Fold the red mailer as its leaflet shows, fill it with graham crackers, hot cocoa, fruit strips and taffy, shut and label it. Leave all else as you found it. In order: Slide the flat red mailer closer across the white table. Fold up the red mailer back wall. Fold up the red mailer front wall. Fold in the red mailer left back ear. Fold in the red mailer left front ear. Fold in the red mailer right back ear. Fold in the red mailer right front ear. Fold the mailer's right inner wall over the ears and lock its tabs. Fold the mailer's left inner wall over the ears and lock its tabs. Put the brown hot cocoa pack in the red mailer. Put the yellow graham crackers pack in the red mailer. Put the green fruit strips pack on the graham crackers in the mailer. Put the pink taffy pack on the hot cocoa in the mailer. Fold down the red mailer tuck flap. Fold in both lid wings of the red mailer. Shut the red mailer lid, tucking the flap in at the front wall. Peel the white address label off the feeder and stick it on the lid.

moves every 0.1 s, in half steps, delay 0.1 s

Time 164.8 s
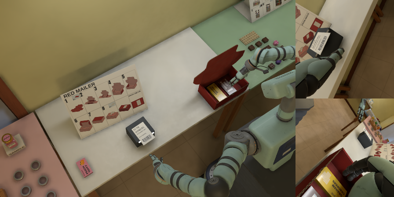C561 R626873485492599512416500446068t513499605i518580605m503579605e717845510 L511888361490598484530487405025t549415564i522382585m504372586e566794316

Lt498499499 B499510495
Lt499499499 B498516492
Lt499499499 B497523489
Lt500499499 B496529486
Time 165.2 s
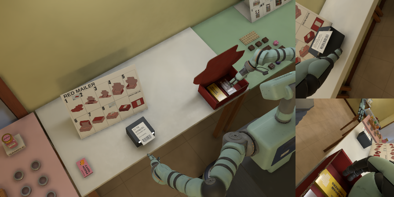C561 R625873483492599512415500447068t513499605i518580605m503579605e716845506 L507888361490598483528487405024t547413563i522382585m504371585e562794315

Lt501500499 B496534483
B496540480
B495545478
B494550475
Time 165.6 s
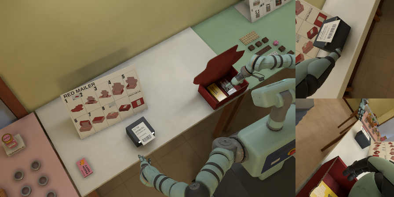C561 R617873475493599512412500452068t513499605i518580605m503579605e711845494 L494888359489598484523487403023t547413562i522382585m504371585e547794310

B494554473
B494558471
Lt499500500 B494562470
B493566468
